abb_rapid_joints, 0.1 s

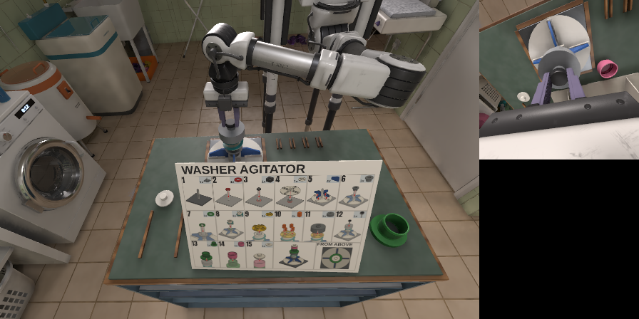R joints -9 99 76 117 76 98 76, 510 -324 197, 0 0 -100, 9 100 0, 28. Torso joints 680. Base. Camera 996 -268 627, -62 -5 -78, 0 100 -7
MoveAbsJ [-9.2,98.6,76.5,116.5,76.0,97.9,75.7], vmax, fine, tool0;
g_MoveTo 28.2;
Set_torso [679.8];
Set_base [0.0,0.0,0.0];

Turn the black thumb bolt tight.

MoveAbsJ [-8.7,97.9,76.3,116.3,76.0,98.7,107.6], vmax, fine, tool0;
g_MoveTo 0.0;
Set_base [0.0,-0.1,0.0];
